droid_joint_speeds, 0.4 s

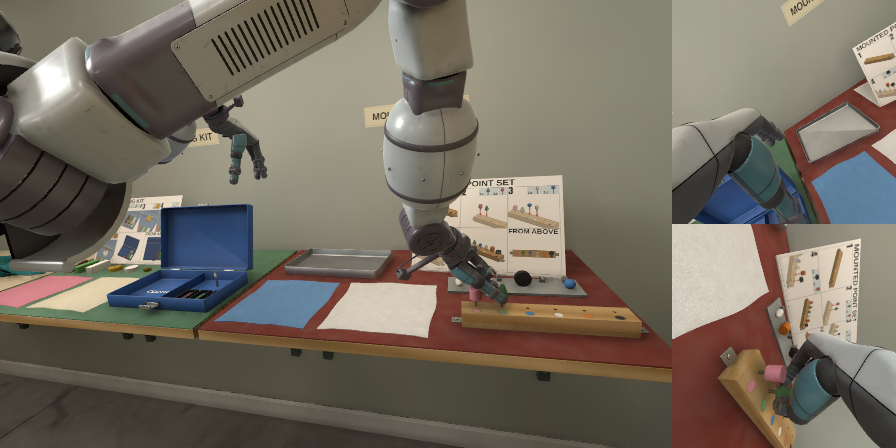R joints -12 125 -17 110 14 -43 82, 596 -718 69, 0 -70 -71, 100 2 -2, 7, tips 22 38 153, 24 78 155, 7 52 82. L joints 103 17 -59 108 49 -112 70, 688 -80 352, 0 0 -100, -100 0 0, 119, tips 22 14 152, 30 -130 154, 6 -130 154. Torso joints 474. Base. Camera -203 -653 412, 92 33 -21, 32 -94 -9

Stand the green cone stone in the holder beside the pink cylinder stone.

[0.00, 0.00, 0.00, 0.00, 0.00, 0.00, 0.00, 0.92, -0.002, -0.018, 0.003, -0.001, 0.014, 0.003, 0.000, 0.002, -0.002, 0.00, 0.00, 0.00, 0.00, 0.00, 0.00, 0.00, 0.00, 0.000, 0.000, 0.000, 0.000, 0.000, 0.000, 0.000, 0.000, 0.000, 0.000, 0.000, 0.000, 0.000]
